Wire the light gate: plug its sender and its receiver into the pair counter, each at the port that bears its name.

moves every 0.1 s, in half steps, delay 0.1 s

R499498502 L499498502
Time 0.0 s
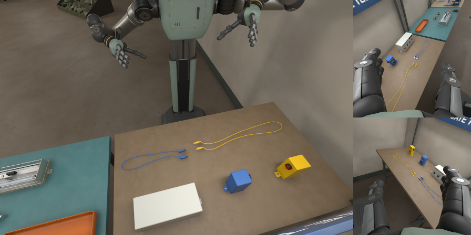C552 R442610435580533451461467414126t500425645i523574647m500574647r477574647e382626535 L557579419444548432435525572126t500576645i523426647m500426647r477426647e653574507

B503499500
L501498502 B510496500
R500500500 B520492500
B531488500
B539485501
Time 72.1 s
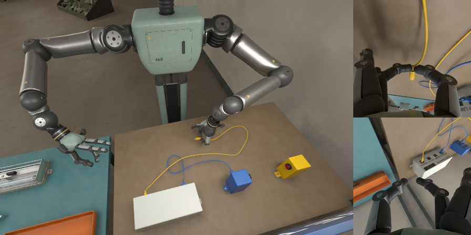C552 R406656318558571461581450530017t500481645i523602629m500517646r477601630e343586418 L526697368469595500525508403002t500513629i523413641m500493631r477419644e613618401

L504498501
L510496501501496502500
L523490499503490503500
L545480497505482506500
L562472494507472506500
L576468491506466508500
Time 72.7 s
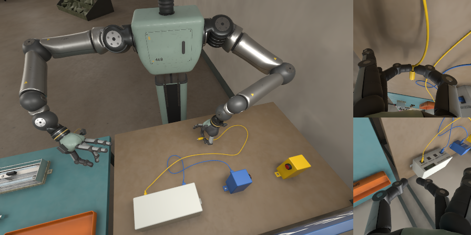C552 R406656318558571461581450530017t500481645i523602629m500517646r477601630e343586418 L530695367466594499532511406002t500513629i523414642m500493631r477422645e617615405

L582468491508464509500
L588470493508464509500
L584476492508464509500
L583482493510464509500
L579490494508464509500
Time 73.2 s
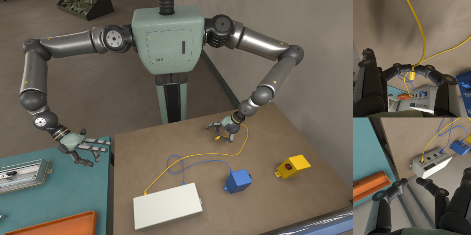C552 R406656318558571461581450530017t500481645i523602629m500517646r477601630e343586418 L552687364461592494559520422002t500513629i523414642m500493631r477422645e628604423

L577496494508464509500
L575498495508464509500
L574502497508464509500
L574504497508464509500
L574506497508464509500
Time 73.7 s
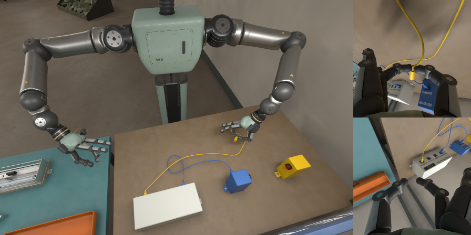C552 R406656318558571461581450530017t500481645i523602629m500517646r477601630e343586418 L573686361456589487579532448002t500513629i523414642m500493631r477422645e631596436

L576506496508462509500
L578506496508462509500
L574506497508464509500
L574508497508464509500
L573508494508464507500
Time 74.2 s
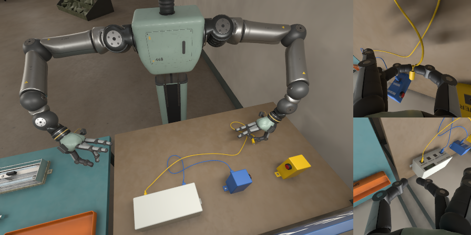C552 R406656318558571461581450530017t500481645i523602629m500517646r477601630e343586418 L594687360454586479589542481002t500513629i523414642m500493631r477422645e632591443

L574512491507466506500
L573518486505470506500
L572524482507474506500
L569526479505476506500
L553522482503482503500
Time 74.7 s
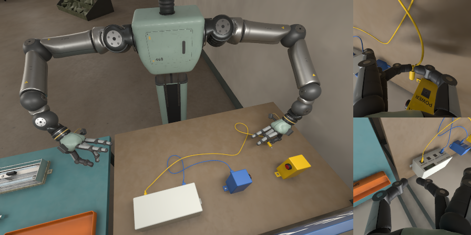C552 R406656318558571461581450530017t500481645i523602629m500517646r477601630e343586418 L614692356456585471587548510002t500513629i523414642m500493631r477422645e632593442

L533514489502488501500
L516504496i500497498
L504500501
hold
hold
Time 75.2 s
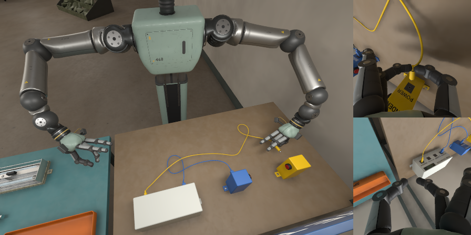C552 R406656318558571461581450530017t500481645i523602629m500517646r477601630e343586418 L623695353457585468584550520002t500513629i523414642m500493631r477422645e632596439

L498498501502500501500
hold
L500498494
L503500484e498504479
L505500470
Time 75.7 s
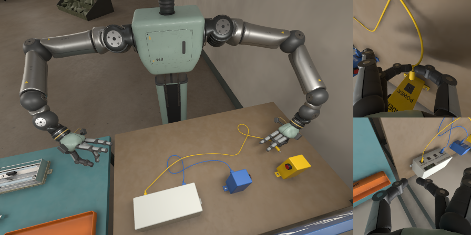C552 R406656318558571461581450530017t500481645i523602629m500517646r477601630e343586418 L623696352457585469584550520002t500513629i523413642m500493631r477422645e632597438

L507500454
L505502456
L505498462
L504498478
hold
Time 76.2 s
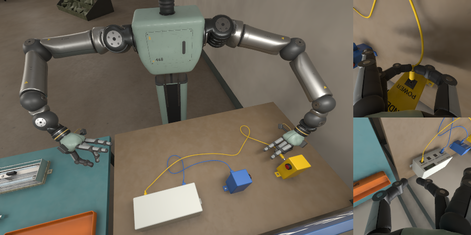C552 R406656318558571461581450530017t500481645i523602629m500517646r477601630e343586418 L624696342457585469584550520002t500513629i523413642m500493631r477422645e629601428

hold
hold
hold
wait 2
L498498501
hold
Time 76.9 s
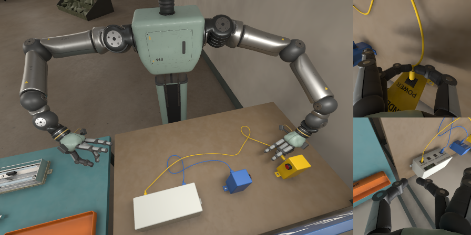C552 R406656318558571461581450530017t500481645i523602629m500517646r477601630e343586418 L624696340457585469584550520002t500513629i523413642m500493631r477422645e629601427

L498498501
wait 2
L500500500
L501500496
L502500494
L500500494
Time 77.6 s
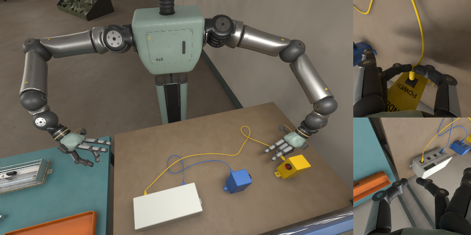C552 R406656318558571461581450530017t500481645i523602629m500517646r477601630e343586418 L624696340457585469584550520002t500513629i523413642m500493631r477422645e629602426

L502498494
L504494493
L505490491
L506488487t500494497m500509495
L505490489t500493496m500510494
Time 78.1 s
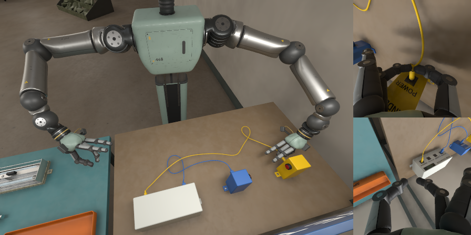C552 R406656318558571461581450530017t500481645i523602629m500517646r477601630e343586418 L625696338457585469584550520002t500513629i523413642m500493631r477422645e628602424

Lt500492496m500512493
Lt500491495m500513492
Lm500515490
Lt500490494m500516490
L503492488
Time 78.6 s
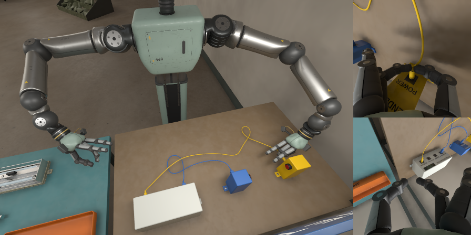C552 R406656318558571461581450530017t500481645i523602629m500517646r477601630e343586418 L625696338457585470584550521002t500512629i523413642m500493631r477422645e628602423

L506492487
L506492485
L505492483
L506492481
L506492479
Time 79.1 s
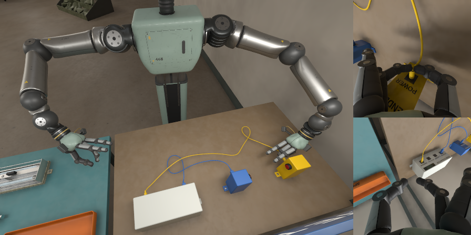C552 R406656318558571461581450530017t500481645i523602629m500517646r477601630e343587418 L626696338457585470584550521001t500512629i523413642m500493630r477422645e627603422

L505494483
L505490483
L506490481
hold
hold
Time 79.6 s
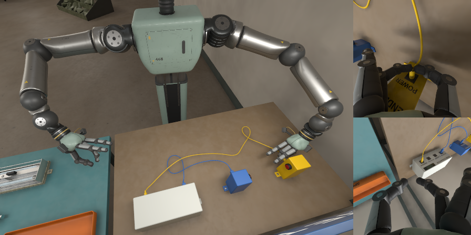C552 R406656318558571461581450530017t500481645i523602629m500517646r477601630e343587418 L626696337457585470584550521001t500512630i523413642m500493630r477422645e627603420

hold
L504492487
L502494492
L500496500
L498498506
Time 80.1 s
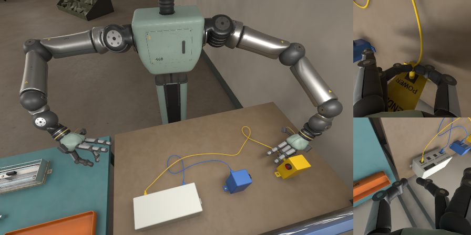C552 R406656318558571461581450530017t500481645i523602629m500517646r477601630e343587418 L626696337457585470584550520001t500512630i523413642m500494630r477422645e627603421

L498498506
Lt500491494m500513492
Lt500494496i500498499m500509495r500501501
Lt500495497m500507496
Lt500494497m500508496r500501500
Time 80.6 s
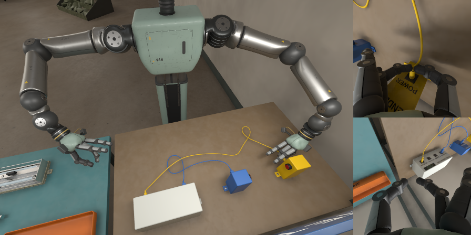C552 R406656318558571461581450530017t500481645i523602629m500517646r477601630e343586418 L626696337457585469584550520001t500513630i523412641m500494630r477422645e628602423

Lt500500498i500496497m500500498r500494497
Lt500511499i500494496m500487500r500483491
L499500504t500518500i500488491m500478500r500477486
Lt500519501i500489491m500478501r500483488
Li500491493m500486500r500490491
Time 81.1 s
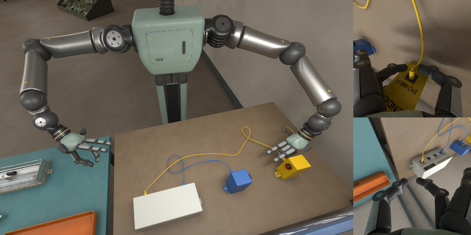C552 R406656318558571461581450530017t500481645i523602629m500517646r477601630e343586418 L626696337457585469584550520026t500523629i523404635m500479631r477405635e628602423

Lt500507500r500496496
Lr500497498
Lt500501500r500498498
Lr500496496
L499496502t500499500
